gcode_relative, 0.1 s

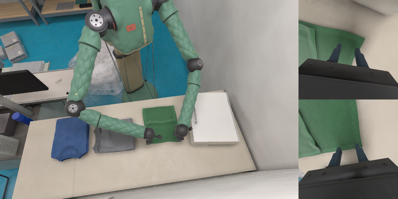R 737 -304 61, -10 5 -99, 88 -47 -11, 42. L 847 -101 61, -10 5 -99, 88 -46 -11, 42. Base. Camera 1005 -439 1313, -40 23 -89, 56 83 -3

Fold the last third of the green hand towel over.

T1 G91 G1 X6.3 Y-3.8 Z-3.7 A-0.8 B-1.5 C0.0 S41.9
T2 G91 G1 X7.1 Y-3.3 Z-3.9 A-0.8 B-1.4 C0.1 S42.2
